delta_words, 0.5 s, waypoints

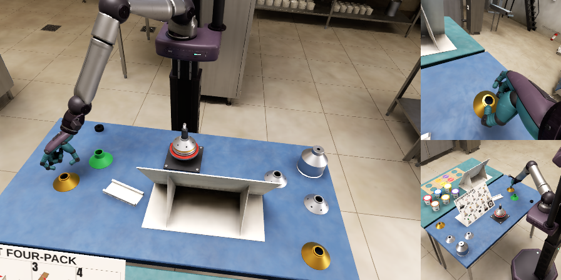R -476 813 679, 17 93 -33, -89 0 -45, 29, tips 16 17 107, 16 77 108, 6 44 74, -10 40 66, -21 39 60. Base. Camera 893, 5 68 73, 100 -7 0

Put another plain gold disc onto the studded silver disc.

R left 9 down 52 near 3 tipaway 0 close 1t499500500i500500500m500500500r500500500l499501499 B500500500
